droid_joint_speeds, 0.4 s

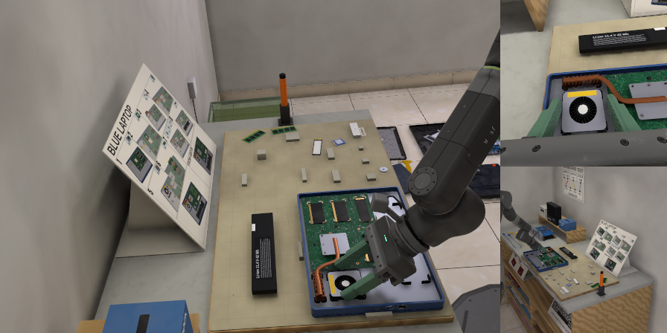R joints -64 49 82 102 -28 103, 416 522 49, 68 34 -65, 44 -90 0, 64. Torso joints 473. Base. Camera 226 1138 724, 42 -72 -55, -89 -44 -10

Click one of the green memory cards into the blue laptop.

[0.31, -0.20, 0.12, 0.13, 0.01, -0.19, 0.26, 0.000, 0.000, 0.000, 0.000]
